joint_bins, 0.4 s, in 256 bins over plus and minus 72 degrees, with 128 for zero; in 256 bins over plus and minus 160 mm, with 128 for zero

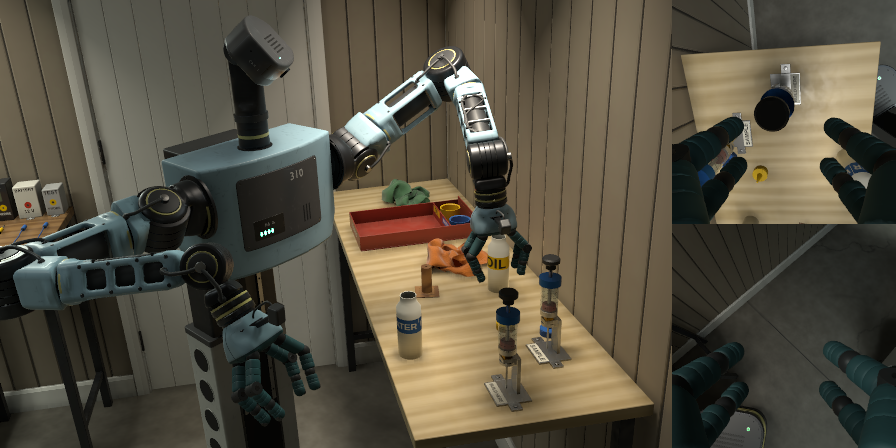R joints 56 89 -52 137 69 -65 132, 456 -285 306, 57 10 -82, 17 -99 0, 60, tips 18 -38 130, 19 38 131, -19 38 131, -19 -38 131. L joints -28 127 24 122 108 -63 97, 425 274 284, 11 1 -99, -63 -77 -8, 61, tips 19 38 131, 19 -39 131, -19 -39 131, -19 39 131. Torso joints 783. Base. Camera 1128 -767 902, -69 62 -38, 69 72 -8

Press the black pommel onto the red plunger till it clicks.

128 127 128 127 128 128 128 138 128 128 128 128 128 128 128 128 128 128 128 128 151 117 117 147 116 124 140 138 128 128 128 128 128 128 128 128 128 128 128 128 128 128 128 128
